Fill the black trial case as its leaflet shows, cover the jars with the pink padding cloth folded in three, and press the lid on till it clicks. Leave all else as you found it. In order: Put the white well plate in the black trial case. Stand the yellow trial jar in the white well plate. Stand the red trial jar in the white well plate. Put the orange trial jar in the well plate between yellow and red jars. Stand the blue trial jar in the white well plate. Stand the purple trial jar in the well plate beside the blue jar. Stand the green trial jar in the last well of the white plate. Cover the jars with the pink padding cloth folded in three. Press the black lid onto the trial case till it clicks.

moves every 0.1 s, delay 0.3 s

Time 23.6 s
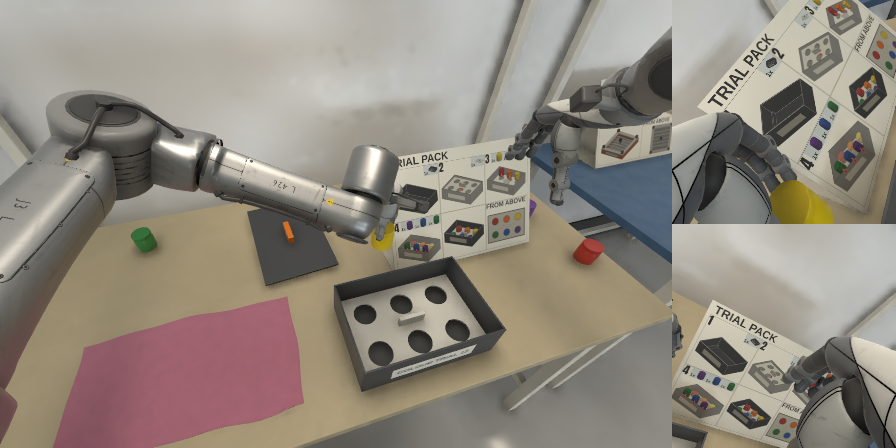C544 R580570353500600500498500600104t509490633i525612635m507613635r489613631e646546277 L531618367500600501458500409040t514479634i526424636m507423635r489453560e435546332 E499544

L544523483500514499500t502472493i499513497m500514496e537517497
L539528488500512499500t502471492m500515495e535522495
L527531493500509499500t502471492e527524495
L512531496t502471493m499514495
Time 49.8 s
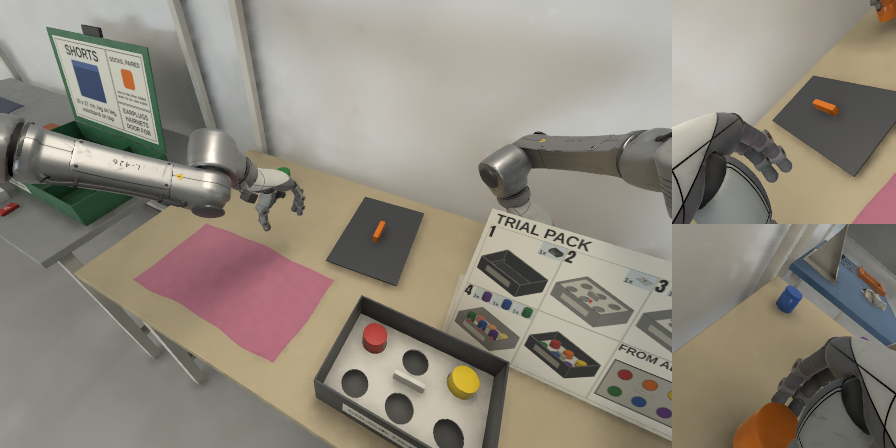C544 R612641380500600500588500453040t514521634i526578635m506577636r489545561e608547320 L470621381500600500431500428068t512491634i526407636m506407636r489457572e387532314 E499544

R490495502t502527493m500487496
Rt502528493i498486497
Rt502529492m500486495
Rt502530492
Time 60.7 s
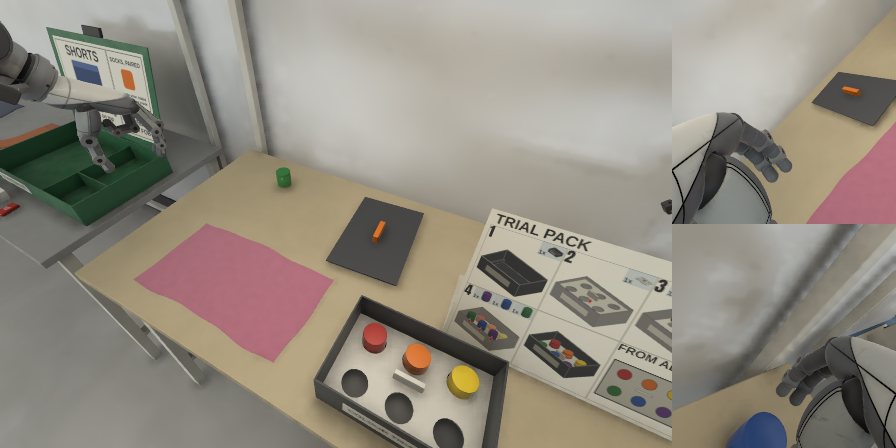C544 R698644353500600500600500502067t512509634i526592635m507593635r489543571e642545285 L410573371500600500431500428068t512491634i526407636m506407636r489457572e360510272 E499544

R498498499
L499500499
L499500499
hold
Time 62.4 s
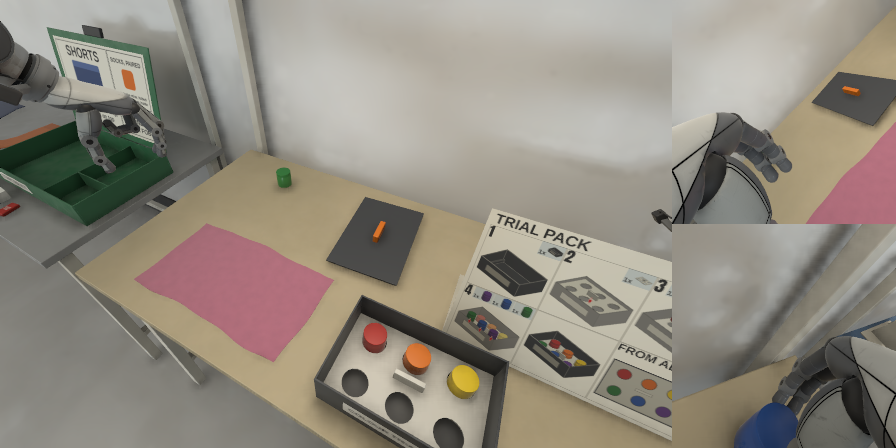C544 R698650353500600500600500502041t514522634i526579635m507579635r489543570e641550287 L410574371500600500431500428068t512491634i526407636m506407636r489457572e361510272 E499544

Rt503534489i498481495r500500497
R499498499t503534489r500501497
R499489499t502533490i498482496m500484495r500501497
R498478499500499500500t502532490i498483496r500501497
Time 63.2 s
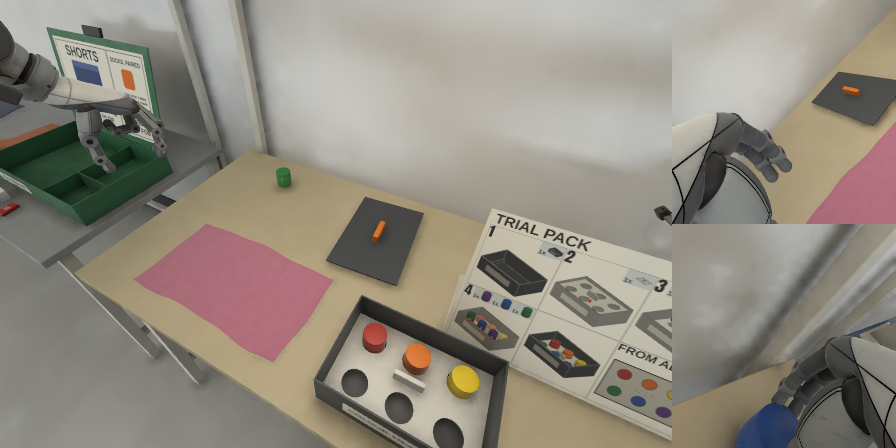C544 R698645353500600500600500503039t514523634i526578636m506578635r489545562e642544284 L410574371500600500431500428068t512491634i526407636m506407636r489457572e360510272 E499544

R464453503499496500500t501527493i498486497
R461455502499496500500t501527493
R459456501499496501500t501527493e499475488
R458458499499496501500t501527493m500488496
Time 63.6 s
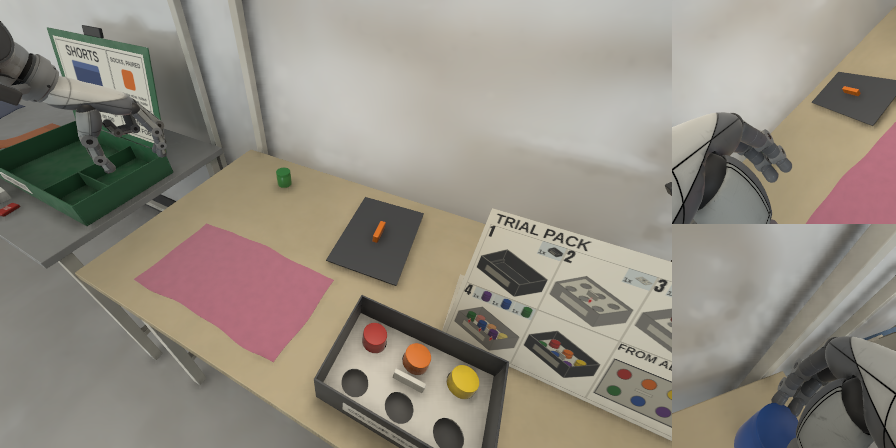C544 R688627354500600501600500507040t514522634i526578635m506578635r489546560e644530277 L410574371500600500431500428068t512491634i526407636m506407636r489457572e361510273 E499544

R456460498499496501500t501527493
R454461497499495500500t501527492
R453462495499495500500t501528492m500487496
R453464494499495501500t501528492i498485496
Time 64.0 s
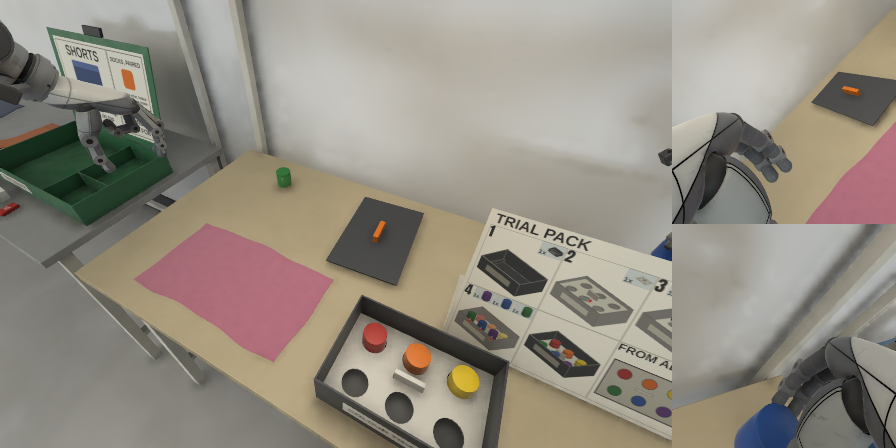C544 R672609355500600501599500513040t514522634i526578636m507578635r489547560e645521270 L410573371500600500431500428068t512491634i526407636m506407636r489457572e361510272 E499544

R453465492499495501500t501530491i498484496m500486495
R452466490499496501500t501530491
R452467488499496501500t501531491
R451469486499495501500t501531491e496488500
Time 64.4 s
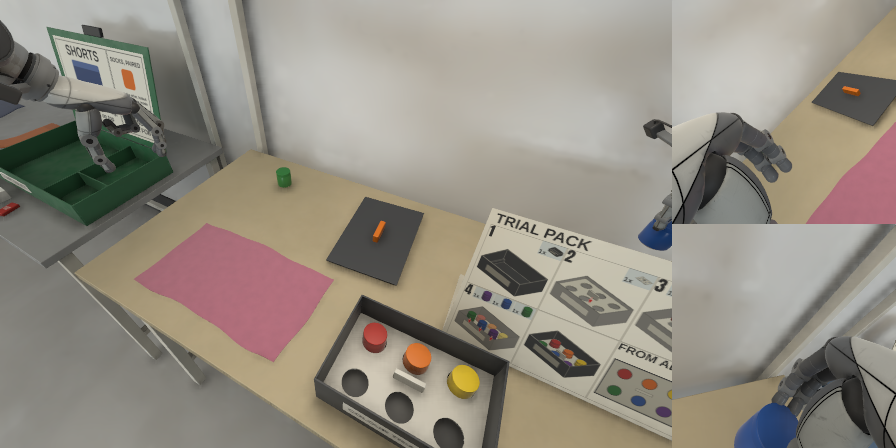C544 R653595353500600501598499520040t514522634i526578636m507578635r489547560e645516265 L410573371500600500431500428068t512491634i526407636m506407636r489457572e361510273 E499544

R451470484499495501500t501530491
R451471482499496500500t501530491
R451474479499496500500t501529492
R451476477499496501500t501529492i498485496m499487496 L500499499
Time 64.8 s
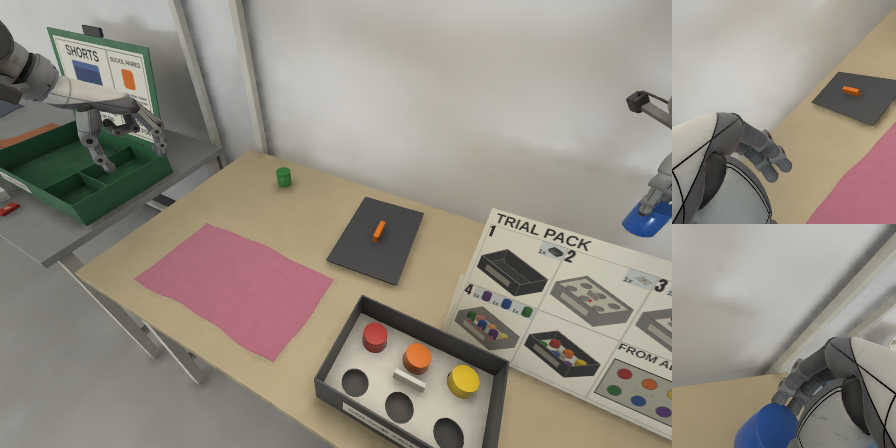C544 R634582349500600501596500526039t514522634i526578636m507578635r489547560e644513263 L410574371500600500431500428068t512491634i526407636m506407636r489457572e361510273 E499544

R450480474499496501500t501529492
R452486473499496501500t500528492
R458499475499496500500t500528492
R468511479t500528492e492493514
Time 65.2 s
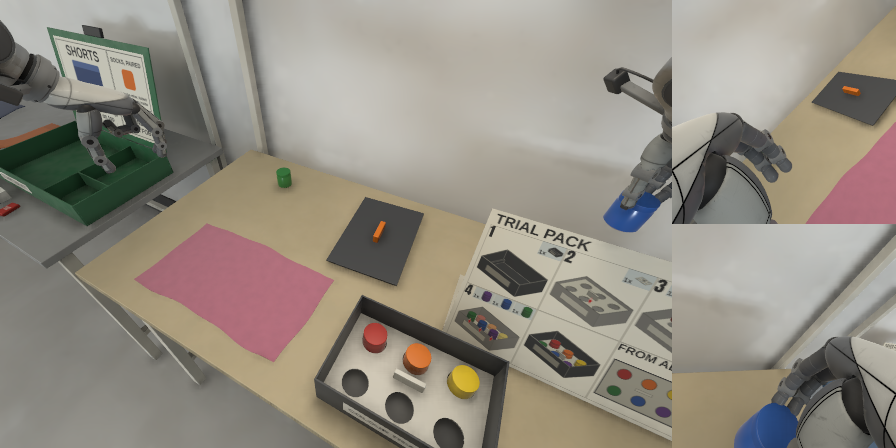C544 R615572341500600501595499532040t514522634i526578635m507578635r489547560e643509264 L410574371500600500431500428068t512491634i526407636m506407636r489457572e361510273 E499544

R482511488t500529492
R493505495t500529492
R499500498499499501500t500529492
Rt500529492
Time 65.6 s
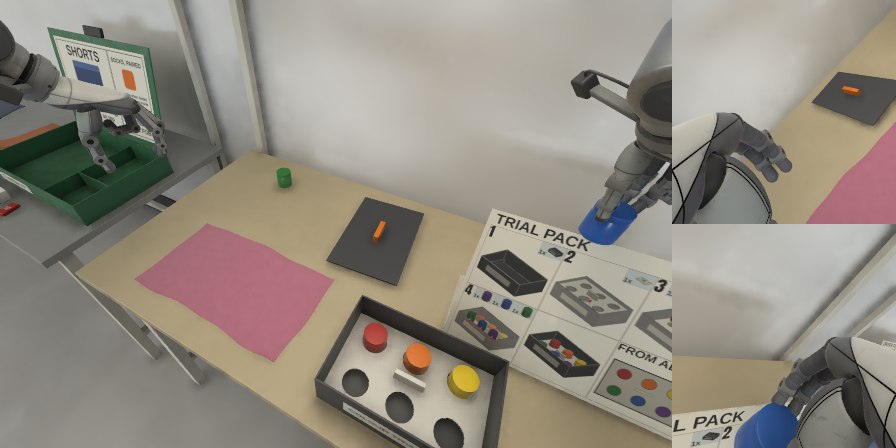C544 R600573332501600501593499536040t514522634i526577635m507578635r489547560e641507268 L410574371500600500431500428068t512491634i526407636m506407636r489457572e361510273 E499544

Rt500528492
Rt500528492
Rt500528492
R500500499t500529492
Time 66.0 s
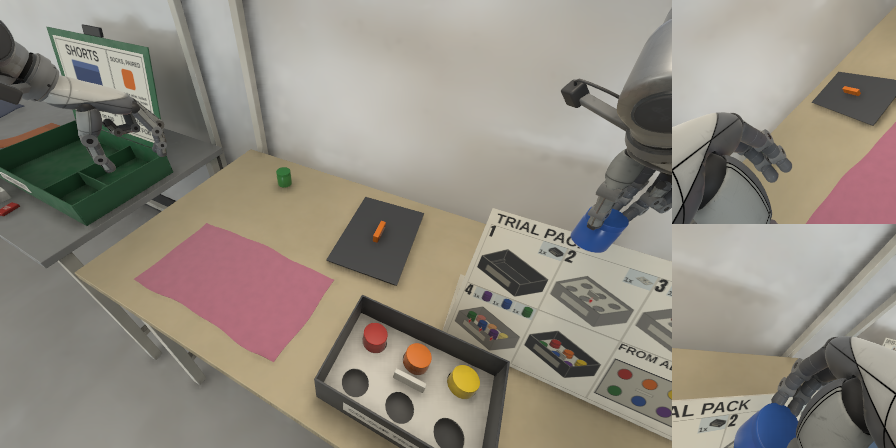C544 R599573331500600500593500537040t514522634i526578635m507578635r489547560e641507268 L410573371500600500431500428068t512491634i526407636m506407636r489457572e361510273 E499544

Rt500529492
Rt500529492
Rt500529492
Rt500529492
Rt500528492
R500500499t500528492 B499500497
Rt500528492 B496499487
Rt500529492 B491498472
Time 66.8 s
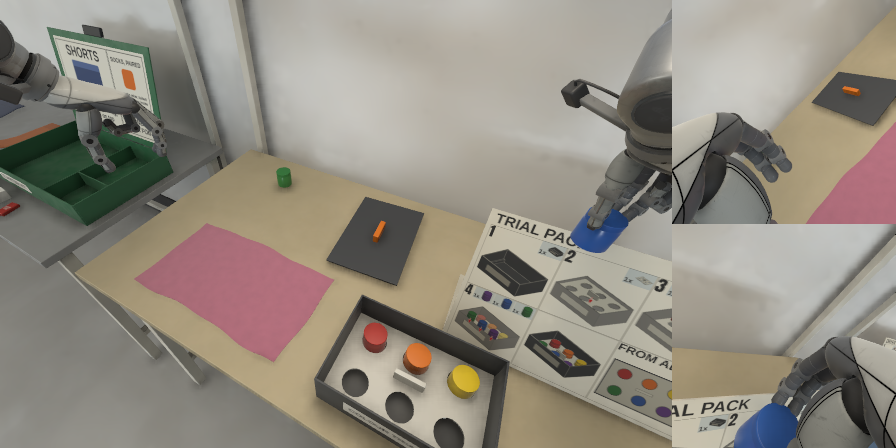C544 R599573331500600500593500537040t514522634i526578635m507578635r489547560e641507268 L410573371500600500431500428068t512491634i526407636m506407636r489457572e361510273 E499544

R502499497t499529492 B486497456
Rt499529492 B482496443
Rt499529492 B480495434
Rt499529492 B477495427
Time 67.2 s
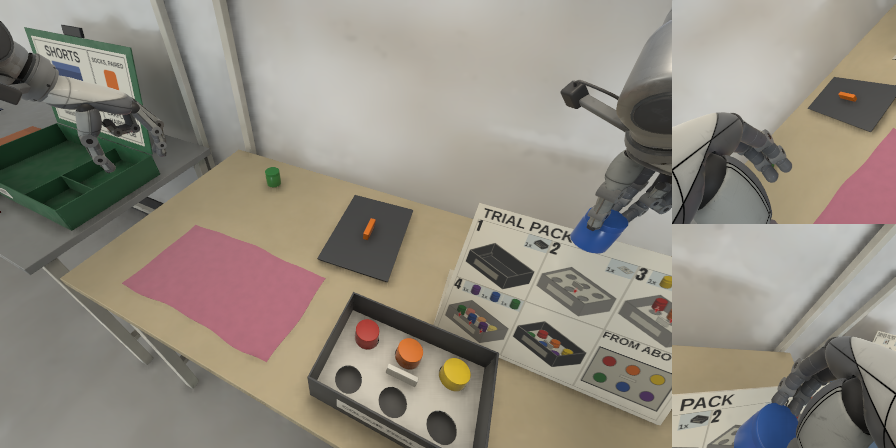C544 R599573331500600500593500537040t514522634i526578635m507578635r489547560e642507267 L410574371500600500431500428068t512491634i526407636m506407636r489457572e362510271 E499544

Rt499528492 B476495423
Rt499528492 B476495422
Rt499529492 B477495426
Rt499529492 B479496433
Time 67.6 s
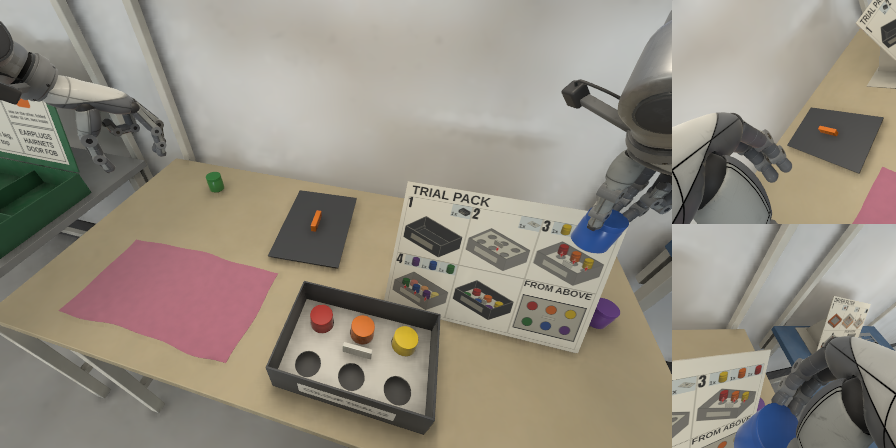C544 R599573331500600500593500537040t514522634i526578635m507578635r489547560e640507267 L410573371500600500431500428068t512491634i526407636m506407636r489457572e361510272 E499544

Rt499529492 B482496442
Rt499529492 B486497454
Rt499529492 B490497469
Rt499528492m500487496 B495499485
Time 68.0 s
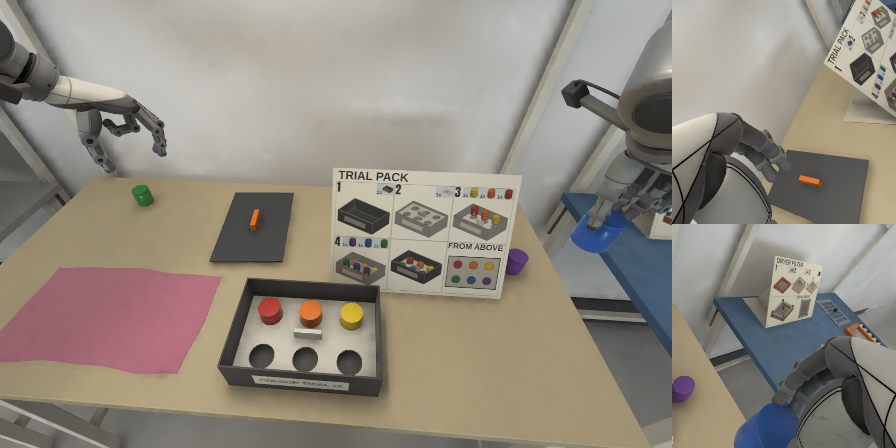C544 R599573331500600500593500537040t514522634i526578635m507578635r489547560e640507268 L410573371500600500431500428068t512491634i526407636m506407636r489457572e360510273 E499544

Rt499528492
Rt499529492
Rt499529492
Rt499529492
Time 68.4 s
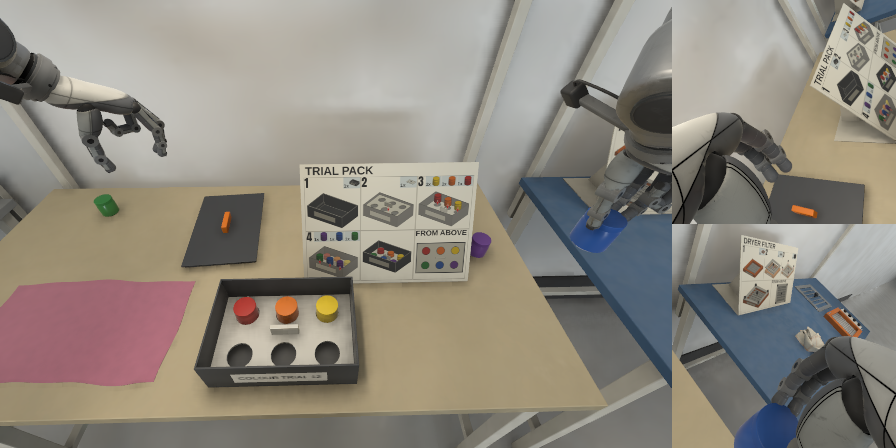C544 R598573332500600500593500537040t514522634i526577635m507578635r489547560e640507269 L410573371500600500431500428068t512491634i526407636m506407636r489457572e361510273 E499544

Rt499529492
Rt499528492i498486497
Rt499528492
Rt499528492
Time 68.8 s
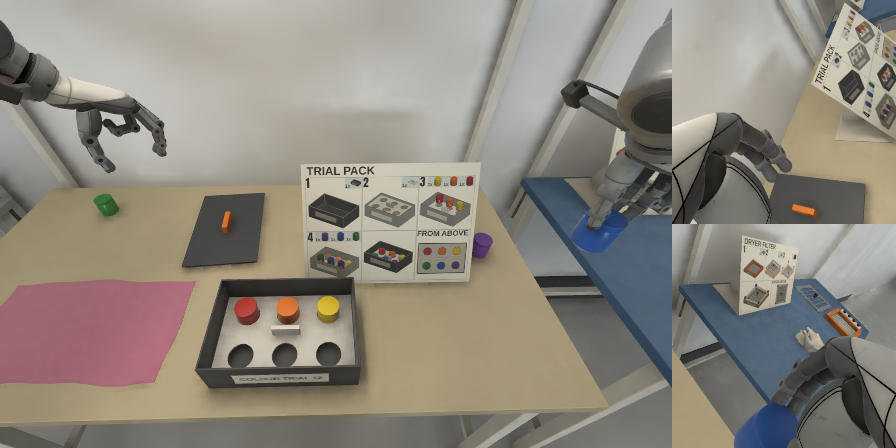C544 R599573331500600500593500537040t514522634i526578635m507578635r489547560e641507268 L410573371500600500431500428068t512491634i526407636m506407636r489457572e361510273 E499544

Rt498528492
Rt498528492
R494501497t498528492
R479506496t498528492
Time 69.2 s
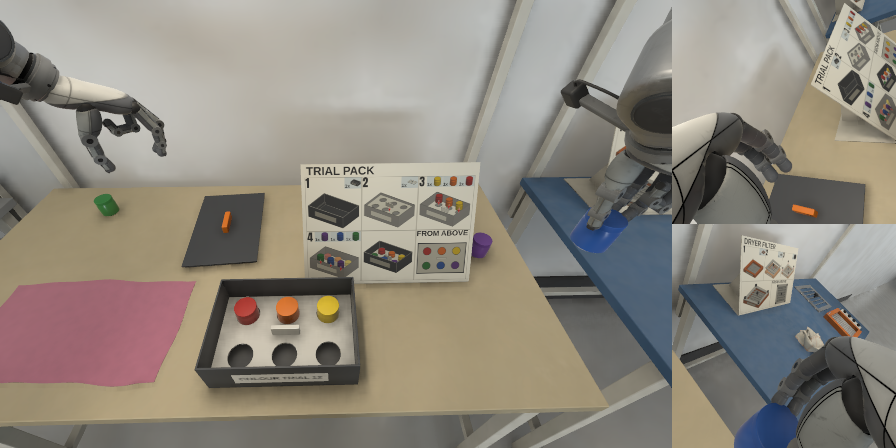C544 R599573331500600500593500537040t514522634i526578636m507578635r489547560e641507268 L410573371500600500431500428068t512491634i526407636m506407636r489457572e361510273 E499544

R463511495t498528492
R451515494t498528492
R445517493t498528492e464490553
R444518492t498528492e458491554
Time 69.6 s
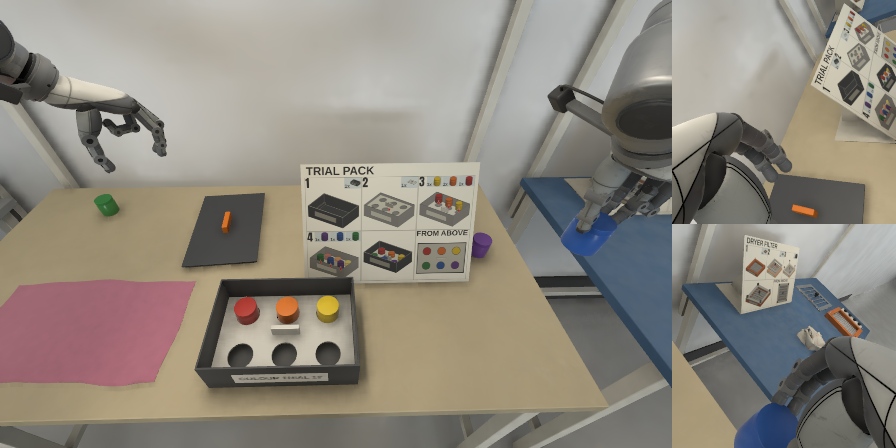C544 R591576331500600500593500536040t514522634i526578636m507578635r489547560e637505276 L410573371500600500431500428068t512491634i526407636m506407636r489457572e361510273 E499544

R445517492t498528492e454495553
R445518492t498528492e449499552
R445519492t498528492
R445520492t498528492
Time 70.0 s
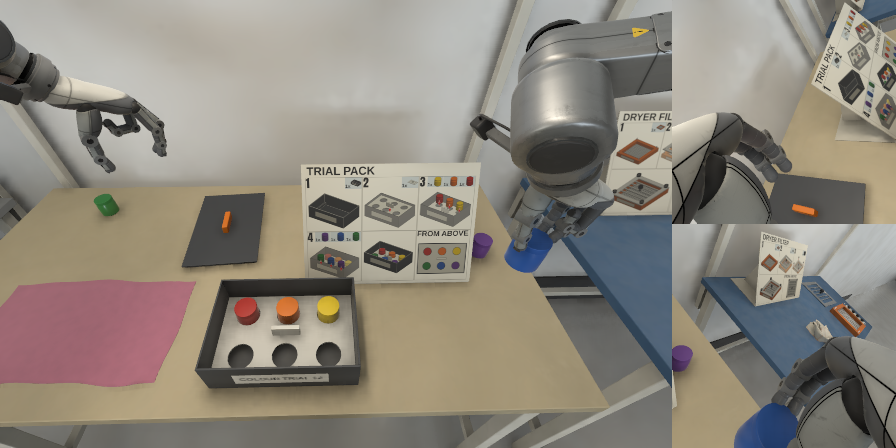C544 R569583328501600500593499537040t514522634i526578636m507578635r489547560e621502297 L410574371500600500431500428068t512491634i526407636m506407636r489457572e361510272 E499544

R445520493t498528492
R445520493t498528492
R446520492t498528492e438515530
R447521492t498527492e439517525
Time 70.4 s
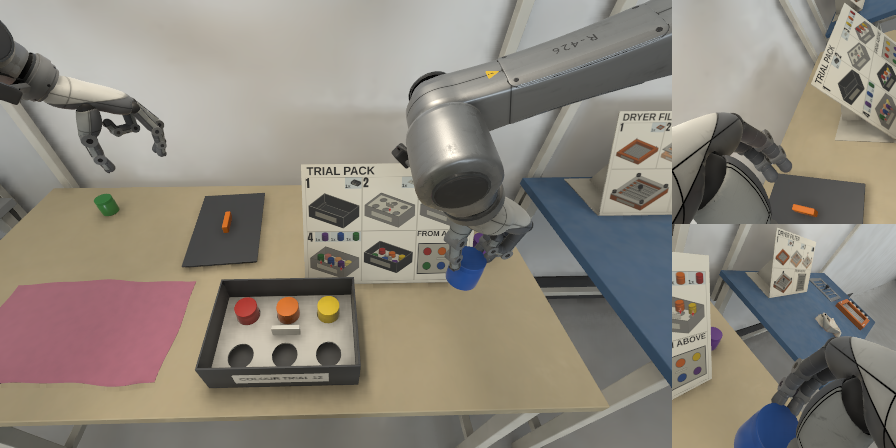C544 R546591325501600500593499536040t514522634i526578636m507578635r489547560e597504316 L410574371500600500431500428068t512491634i526407636m506407636r489457572e361510272 E499544

R447521493t498527492e440519520
R447522493t498528492e441521516
R447523493t498528492
R447524493t498529492
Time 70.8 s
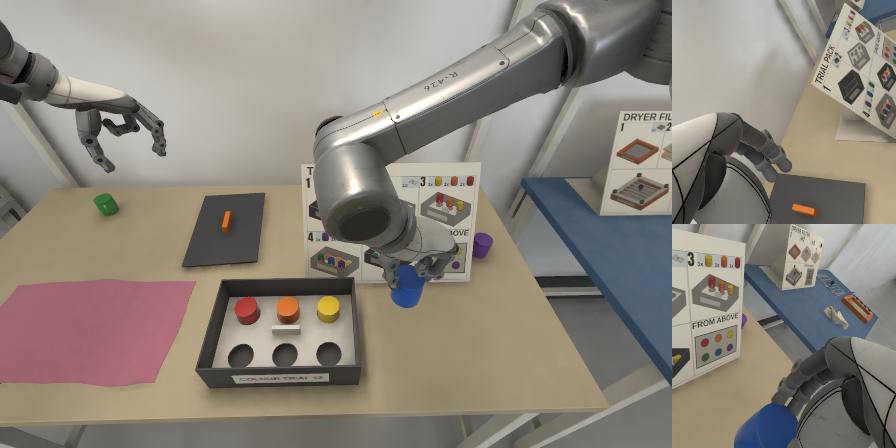C544 R524600322501600500593499536040t514522634i526578636m507578635r489547560e572511327 L410573371500600500431500428068t512491634i526407636m506407636r489457572e361510272 E499544

R448525493t498529492
R448526493t498529492
R450528493t498528492
R451531494t498528492
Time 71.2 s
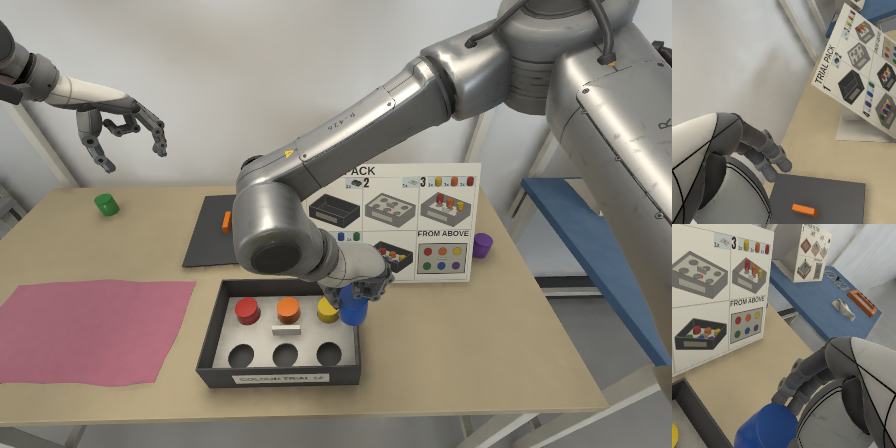C544 R502610320501600500593499536040t514522634i526578636m507578635r489547560e548521330 L410574371500600500431500428068t512491634i526407636m506407636r489457572e362510272 E499544

R455533495t498528492
R463537495t498528492
R474538497t498528492
R487535498t498528492
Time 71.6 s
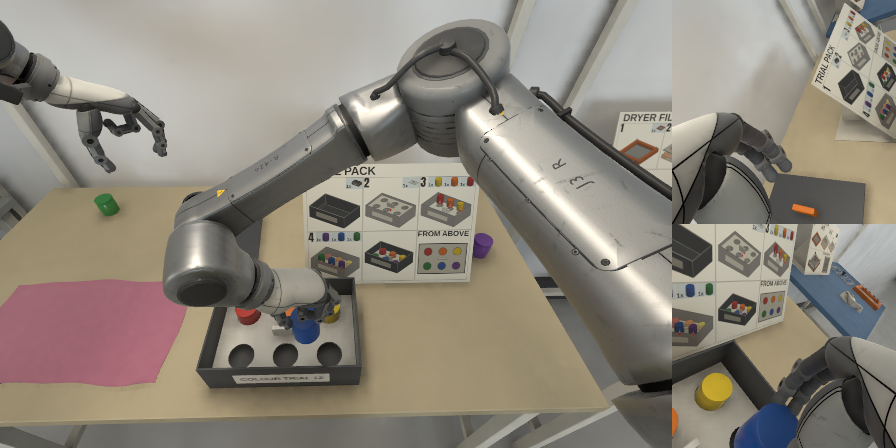C544 R482623317501600500593499536040t514522634i526578636m507578635r489547560e527533328 L411574371500600500431500428068t512491634i526407636m506407636r489457572e362510272 E499544

R497526500t498528492
R501513500t498528492
R502503500500501501500t498528492
Rt497528492
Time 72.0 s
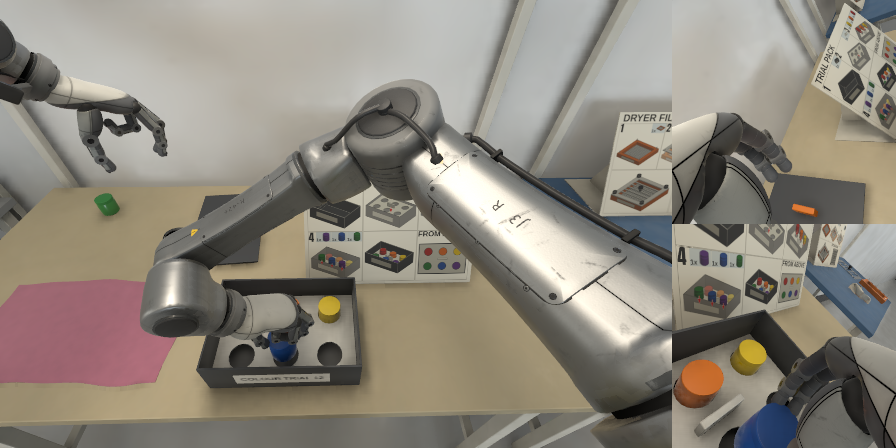C544 R475637317501600500593499536040t514522634i526578636m507578635r489547560e519544326 L411574371500600500431500428068t512491634i526407636m506407636r489457572e362509272 E499544

Rt497528492
Rt497528492
Rt497528492
R502499499t497528492
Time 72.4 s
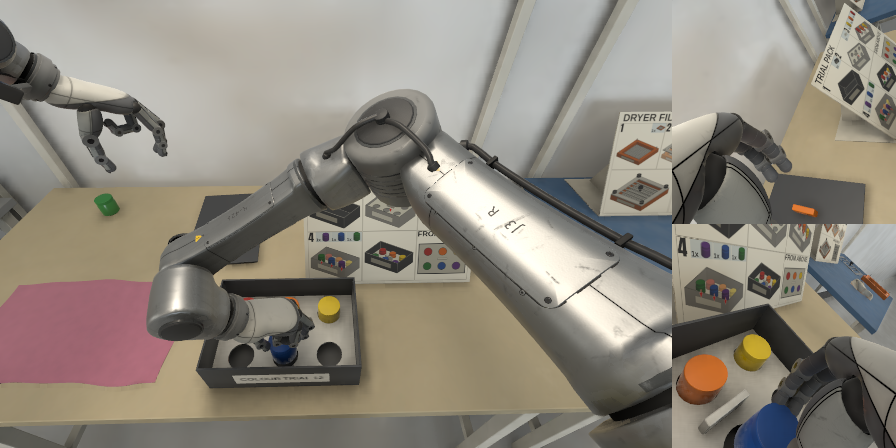C544 R475638317500600500593500536040t514522634i526578636m507578635r489547560e519545326 L411574371500600500431500428068t512491634i526407636m506407636r489457572e362510272 E499544

Rt497528492
R502499499t497528492
Rt497528492
Rt497528492
R501500499t497528492
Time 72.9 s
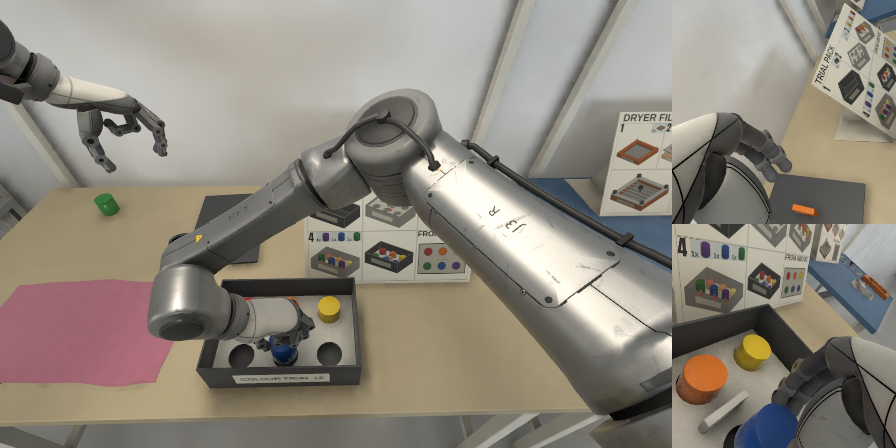C544 R475638317500600500593500536040t514522634i526578636m507578635r489547560e520545326 L411574371500600500431500428068t512491634i526407636m506407636r489457572e362510272 E499544

R501505500t497528492
R501512500501499500500t497528492
R501517499t497528492
R501518499t497528492e499518499
R502516499t497528492e502522500
R502513499t497528492e502519500
